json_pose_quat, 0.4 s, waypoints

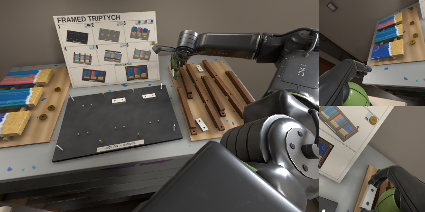R 459 -485 59, 0 0 -100, 77 -63 0, 51, tips 15 14 124, 23 81 125, 6 80 125, -9 40 57, -21 40 52. L 438 272 215, 1 0 -100, -100 0 -1, 96, tips 15 12 123, 21 -106 124, 4 -106 125, -13 -107 122, -28 -104 102. Base. Head -41 50. Camera 79 -52 492, 48 -42 -77, -66 -75 0
{"right": {"position": [0.459, -0.485, 0.059], "rotation": [0.002, 0.904, 0.428, 0.000], "gripper": 0.051, "thumb": [0.015, 0.014, 0.124], "index": [0.023, 0.081, 0.125], "middle": [0.006, 0.080, 0.125], "ring": [-0.009, 0.040, 0.057], "little": [-0.021, 0.040, 0.052]}, "left": {"position": [0.438, 0.272, 0.215], "rotation": [0.003, -0.707, 0.707, -0.003], "gripper": 0.096, "thumb": [0.015, 0.012, 0.123], "index": [0.021, -0.106, 0.124], "middle": [0.004, -0.106, 0.125], "ring": [-0.013, -0.107, 0.122], "little": [-0.028, -0.104, 0.102]}, "base": [0.000, 0.000, 0.000], "head": [-0.722, 0.872]}

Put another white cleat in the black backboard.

{"right": {"position": [0.438, -0.373, 0.079], "rotation": [0.004, 0.975, 0.223, -0.004], "gripper": 0.036, "thumb": [0.015, 0.032, 0.121], "index": [0.023, 0.071, 0.125], "middle": [0.006, 0.070, 0.123], "ring": [-0.010, 0.042, 0.056], "little": [-0.021, 0.041, 0.051]}, "left": {"position": [0.438, 0.273, 0.215], "rotation": [-0.001, -0.707, 0.708, 0.000]}, "base": [0.000, 0.000, 0.001], "head": [-0.721, 0.872]}
